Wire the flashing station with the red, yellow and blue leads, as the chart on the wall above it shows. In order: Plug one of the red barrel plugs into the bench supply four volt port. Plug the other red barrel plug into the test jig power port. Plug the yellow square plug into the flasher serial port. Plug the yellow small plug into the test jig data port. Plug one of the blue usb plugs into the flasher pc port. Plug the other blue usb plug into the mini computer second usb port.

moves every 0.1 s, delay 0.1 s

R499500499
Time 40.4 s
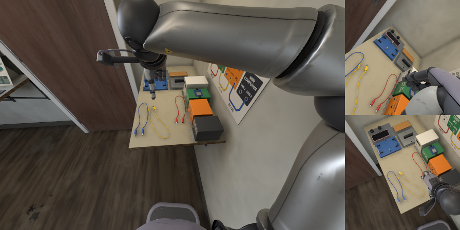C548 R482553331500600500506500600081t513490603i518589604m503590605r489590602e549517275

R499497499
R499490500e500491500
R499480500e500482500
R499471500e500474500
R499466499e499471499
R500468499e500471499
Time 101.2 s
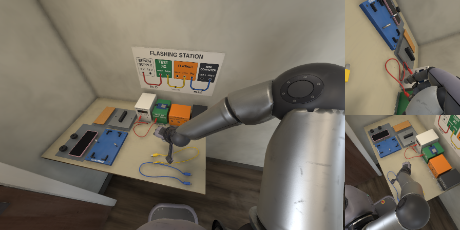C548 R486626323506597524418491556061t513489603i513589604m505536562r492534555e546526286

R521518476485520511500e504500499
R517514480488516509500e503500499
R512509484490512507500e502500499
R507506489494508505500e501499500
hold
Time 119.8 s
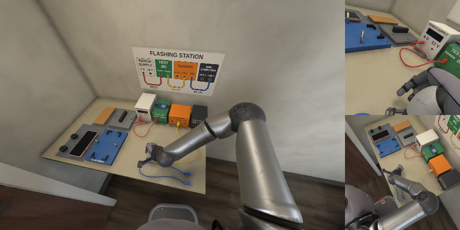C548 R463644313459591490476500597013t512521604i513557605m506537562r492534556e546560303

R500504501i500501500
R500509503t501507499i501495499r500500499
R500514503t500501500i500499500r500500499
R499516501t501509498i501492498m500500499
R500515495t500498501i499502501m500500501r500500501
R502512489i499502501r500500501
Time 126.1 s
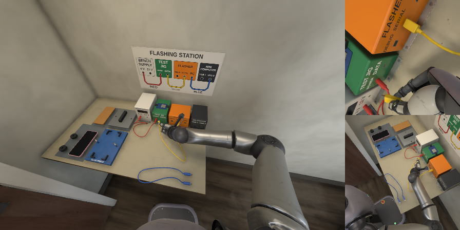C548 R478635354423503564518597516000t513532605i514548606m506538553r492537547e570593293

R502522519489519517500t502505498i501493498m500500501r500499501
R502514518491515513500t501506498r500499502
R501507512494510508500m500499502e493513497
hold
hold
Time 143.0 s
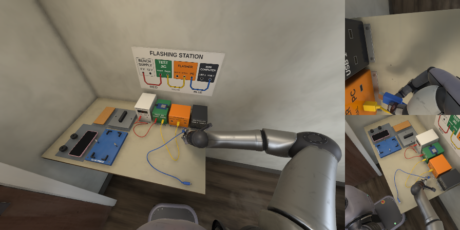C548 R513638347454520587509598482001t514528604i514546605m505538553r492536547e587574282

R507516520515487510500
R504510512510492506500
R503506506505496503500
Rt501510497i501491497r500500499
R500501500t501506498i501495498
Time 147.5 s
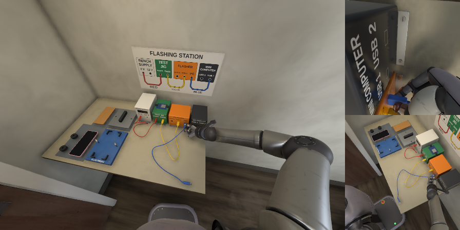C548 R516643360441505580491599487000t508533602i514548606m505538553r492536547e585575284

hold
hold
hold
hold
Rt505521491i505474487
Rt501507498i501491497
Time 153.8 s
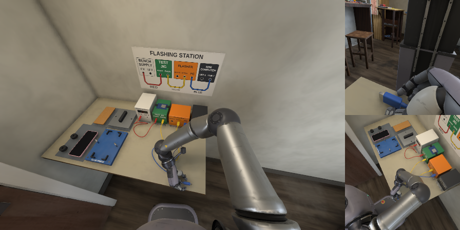C548 R510651282565575488482500402014t513521604i513558605m506536562r492534556e534567305

Rt500504500i500495500
Rt500504500i501495500
Ri501495500
Rt500503500i501495500
Rt500503500i500495500
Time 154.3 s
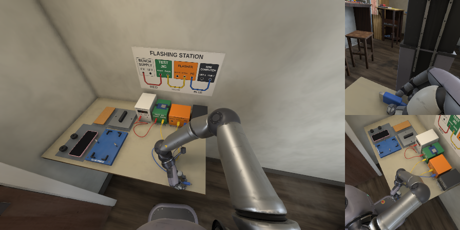C548 R510651282565575488482500402004t513527604i513551605m506536562r492534556e534567305

Rt500504500i500495500
Ri500495500
Rt500502499i501497499
Rt500507498i501493497m500500499r500500498
Rt501511496i502489495m500500497
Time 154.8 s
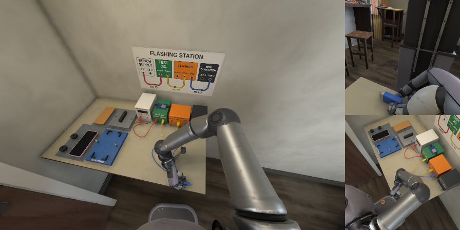C548 R510651282565575488482500402001t513528605i514548606m506536562r492534556e534567305

Rt501512496r500500497
Rt501513496i502489496m500500497
Rt501512496m500500497r500500498
Rr500500498
Rm500500497r500500498
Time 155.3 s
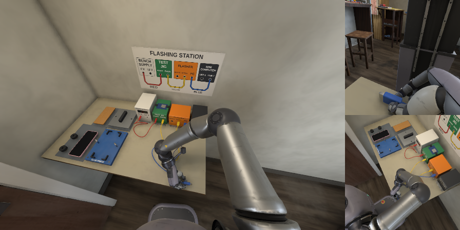C548 R510651282565575488482500402000t513530604i514547605m506537558r492534552e534567305

hold
Rm500500497r500500498
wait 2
R500493500m500501498r500501498
R500485500500499500500
R500473499503496500500
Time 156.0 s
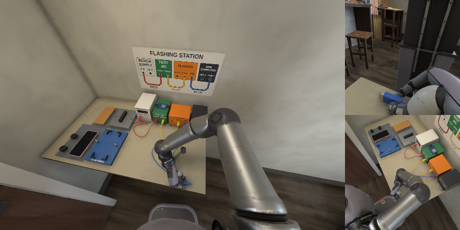C548 R510650282565575488482500402000t513530604i514547605m506538553r492535548e534566305

R499463498507491501500
R499452496513485501500r500501499
R500443497517479502500
R505441505519475504500
R511445516520472506500
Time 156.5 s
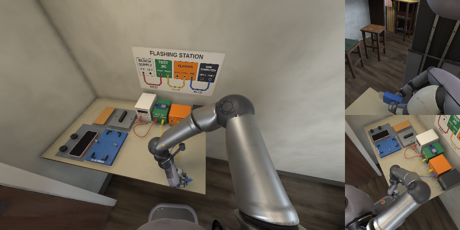C548 R511632283563577514502516401000t513530604i514547605m506538553r492536547e534547300

R518456531520472509500e528452473
R524467543519472511500
R528478551519473513500
R530486555519473515500
R530492556519474517500
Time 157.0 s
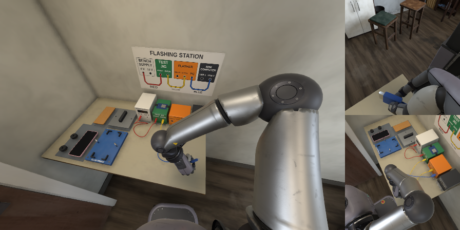C548 R519619300538575554532544416000t513530604i514547605m506538552r492536547e549531289

R531496557519475518500
R532500557519476520500
R533504558519477521500
R533509557519478522500
R532516556520479522500
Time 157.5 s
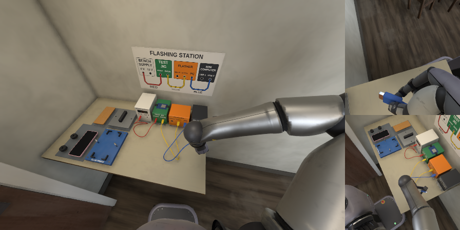C548 R530618324497563578538572443000t513530604i514547605m506538552r492536547e575534278

R530528550520480523500
R526540542521481523500
R519551529521481523500
R513555519521482523500
R509550516521483523500
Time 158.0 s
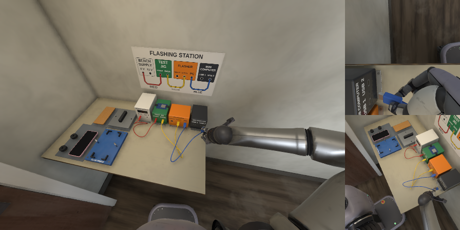C548 R537632341460532586523594475000t513530604i514547605m506538552r492536547e594555268

R508541518519485522500
R508530518516487518500
R508521516512490514500
R506513510508494509500t503511496i502488495
hold
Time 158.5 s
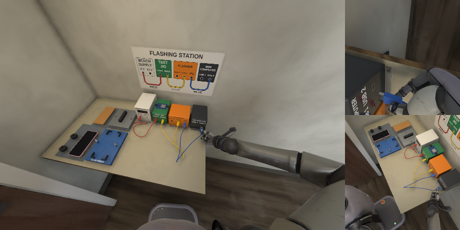C548 R539642348441502581502600498000t513530604i514547605m506538552r492536547e599574263

hold
hold
hold
hold
hold
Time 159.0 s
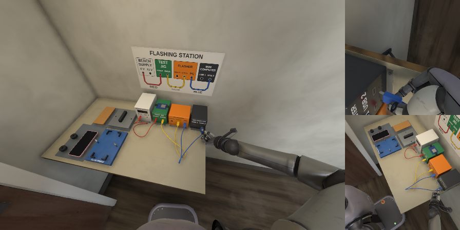C548 R540643348441500581500600500000t514530604i514547605m506538552r492536547e600576263

hold
hold
R499500502499500499500
R499500504498499498500
R499500506498499497500
R500500507497500497500
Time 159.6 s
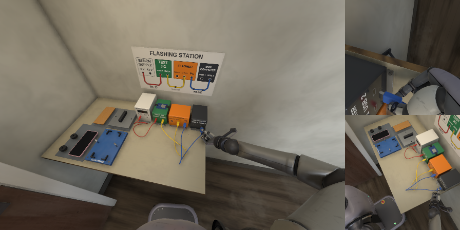C548 R540643349441502580501600499000t514530604i514547605m506538552r492536547e599574265

R500500507
R500499506
R500499505
R500499505
hold
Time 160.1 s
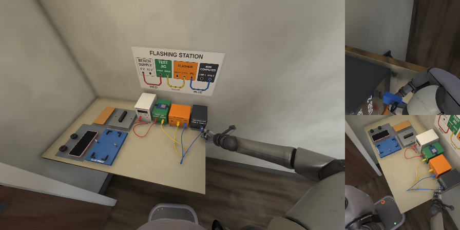C548 R540643351441505580503600497000t513530604i514547605m506538552r492536547e597572268

hold
hold
R500499502t502514495i502485494m500500501
Rt504524490i505476488r500500501
R500499503t505530484i507470482
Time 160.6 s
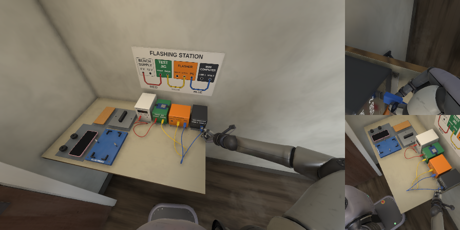C548 R541643352441505580503600496000t512530604i513547605m506538553r492536547e597572268

R500499503
R500499505499500502500
R501498506497500505500m500500499r500500499
R502497509495501508500i507469481
R503497512493501509500
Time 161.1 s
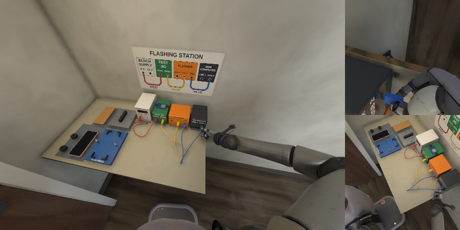C548 R541643353440504580500600495000t511532603i513547605m506538553r492536547e596571270

R503496514493501509500
R504496516494501508500
R504496516495501507500t509527486
R502497514496501505500
R502496513498501503500t507527486
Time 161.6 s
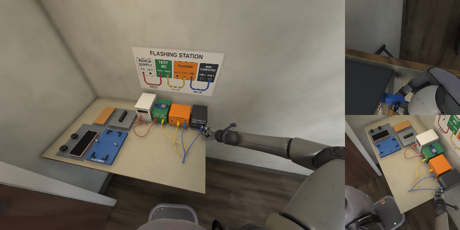C547 R542643355440505580488598485000t509533603i513548606m506538552r492536547e593566275

hold
hold
hold
R501497510501501500500
hold
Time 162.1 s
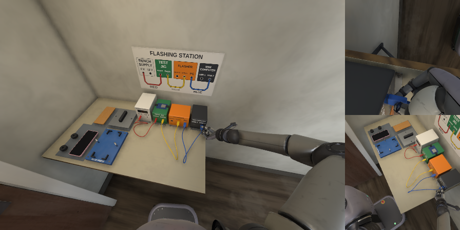C547 R542642356440505580486598483000t506534602i513549606m506538552r492536547e592565276

hold
R499499506504501497500
R498500502506501493500
R496501499508500490500
R496502497508500490500
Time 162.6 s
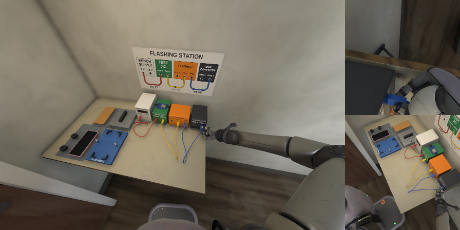C548 R542643355440505580491599488000t507534602i513549606m506538552r492536547e594567274

R497501497506500492500
hold
hold
hold
hold
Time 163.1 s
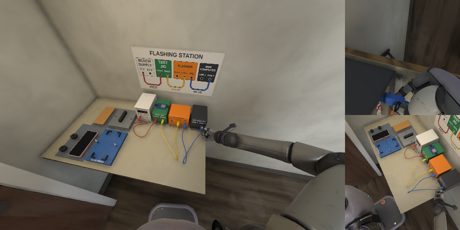C548 R541643354441505580498600493000t509533603i514548606m506538552r492536547e595570271

R498500499t505521490i505475487
Rt501508498i501491497
Rt500499500i500501500
Rt500498500i500502500
Rt501498500i500504500
Rt500497500i499504500
Rt502491500i499508499m500499504r500499504
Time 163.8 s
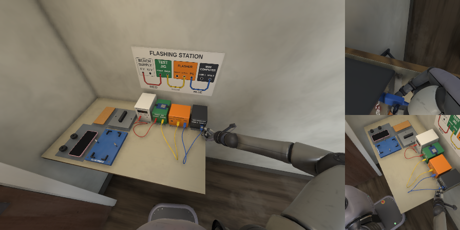C548 R541643354441505580498600493002t509529603i513551606m506538552r492536547e596570271

Rt503490501i499506500
R499499500t503494501m500499507r500500506
Rm500500504r500499505
Rr500499504
Rt501500500m499500502r500499503
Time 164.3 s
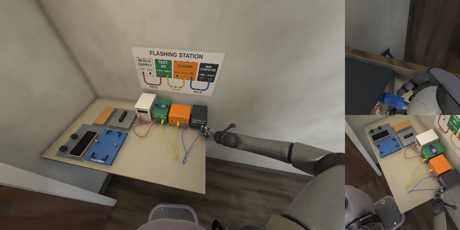C548 R541643354441505580498600493014t512521604i512558606m506536559r492534553e595570271

R500499499
R505498496
R510497491m500500502
R518494484
R523490477
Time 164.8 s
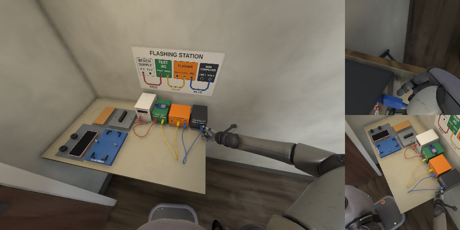C548 R544642352441505580498600493014t512521604i512558606m505536561r492534555e597569268

R523483470
R517475466
R508468464
R501463465
R498459467
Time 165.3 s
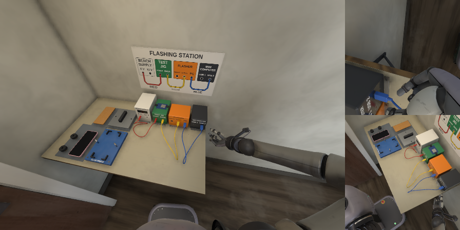C548 R550633339441505580498600493014t513521604i512558606m505536562r492534555e601559255

R497457471
R498458476
R499462480
R498470483499499501500e481455490
R499476489500499500500e473452503
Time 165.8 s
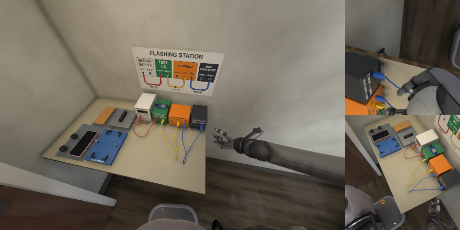C548 R550618330440505580498600492014t513521604i512558606m505536562r492534555e598543245

R500483495501500500500e474460509
Re482474508
hold
hold
hold
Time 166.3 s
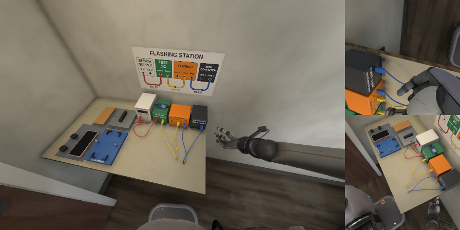C548 R550614328440504580498600493014t513521604i512558606m505536562r492534555e591533247

hold
hold
hold
hold
hold
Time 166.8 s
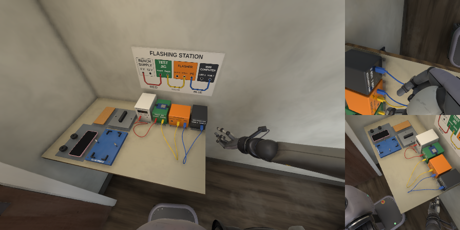C548 R550614328440504580498600493014t513521604i512558606m505536562r492534555e591533247

hold
hold
hold
hold
hold
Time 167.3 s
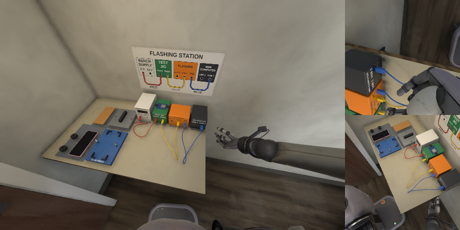C548 R550614328440504580498600493014t513521604i512558606m505536562r492534555e591533247

done
